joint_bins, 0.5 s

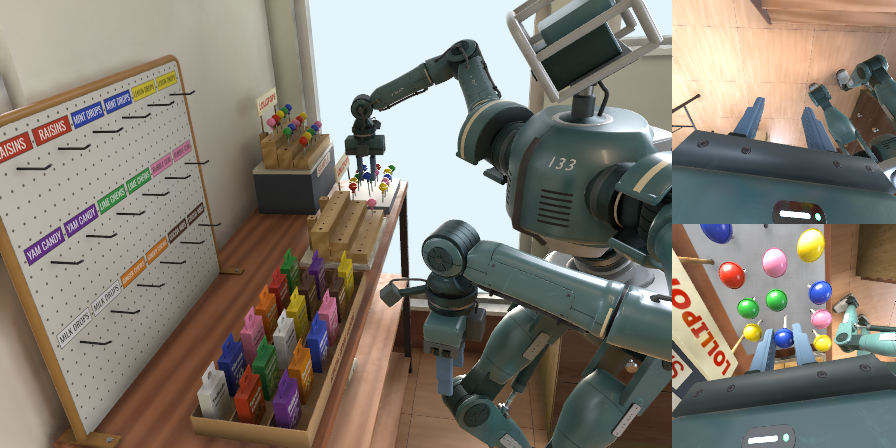R joints 40 124 -69 96 -65 66 -84, 186 -646 93, -1 0 -100, -82 57 0, 24. L joints 89 51 -80 108 -88 99 11, 436 217 124, 0 0 -100, -72 -69 0, 53. Torso joints 312. Base. Camera 775 756 686, -29 -85 -44, -93 36 -9

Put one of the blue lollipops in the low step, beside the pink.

120 142 164 160 131 143 162 48 128 128 128 128 128 128 128 122 128 128 128 128
